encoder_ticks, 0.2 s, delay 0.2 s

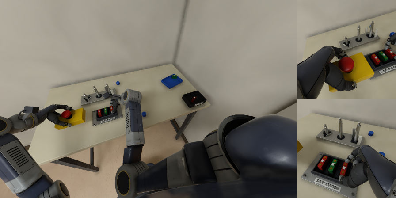R joints -72 51 76 94 -16 -72 -3, 523 63 43, -3 53 -85, 100 1 -3, 26, tips 14 18 124, 15 73 125, 6 45 63, -10 43 56, -22 42 51. L joints 44 32 -20 103 46 -98 7, 492 266 100, 0 -45 -89, -100 0 0, 70, tips 15 -4 124, 24 -89 125, 6 -89 125, -10 -43 56, -22 -42 51. Torso joints 505. Base. Head -20 50. Camera 106 -25 562, 60 -22 -77, -34 -94 0
1232,2632,2914,3114,1864,1225,2013,26,14,18,124,15,73,125,6,45,63,-10,43,56,-22,42,51,2547,2411,1826,3225,2570,931,2122,70,15,-4,124,24,-89,125,6,-89,125,-10,-43,56,-22,-42,51,505,0,0,2048,1820,2616

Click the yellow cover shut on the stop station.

1243,2678,2888,3153,1822,1168,2013,36,15,12,124,15,81,125,6,44,71,-10,41,62,-22,41,55,2539,2409,1822,3232,2564,933,2134,55,17,-38,120,23,-71,124,6,-74,123,-10,-43,56,-22,-42,51,504,0,0,2048,1820,2616
